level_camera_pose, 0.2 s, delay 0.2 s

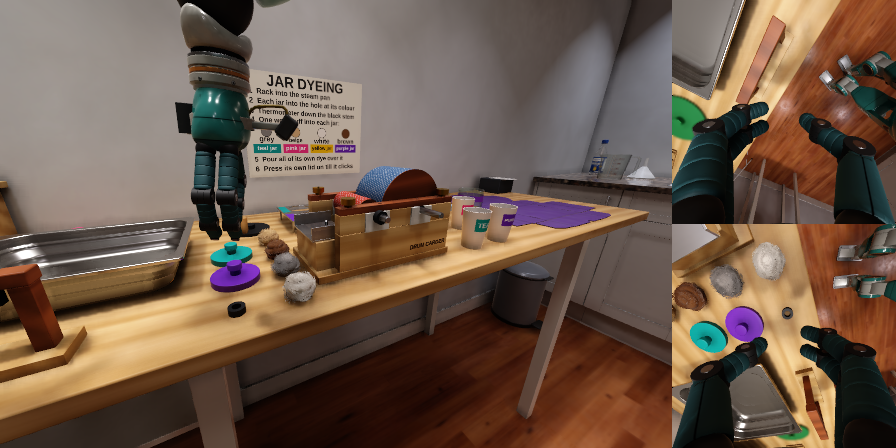R -135 87 296, -7 100 1, 15 3 -99, 36, tips 0 -27 145, 12 26 147, -12 26 147. L -364 21 122, -1 100 3, 81 3 -58, 33, tips 0 26 145, 12 -25 147, -12 -25 147. Base. Head -9 17. Camera 1082, 0 30 96, 100 0 0
R466522324493600501515503401036t500500500i500500500m500500500 L409505280499600503581503442033t500500500i500500500m500500500 B500500500 E500500

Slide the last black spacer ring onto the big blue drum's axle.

R463537324499600495491495401036m500501500 L409505280499600503581503442034m500499500
